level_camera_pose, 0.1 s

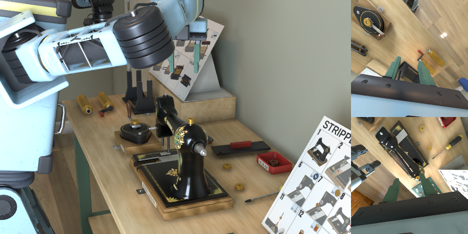R 20 345 1270, 0 100 0, 99 0 -11, 50. L -247 443 1772, 0 100 1, -76 0 65, 44. Base. Camera 696, 0 35 94, 100 0 0
R505586567500600500599500489050 L438611693500600501424500565044 B500500500

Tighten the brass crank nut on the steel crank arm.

done
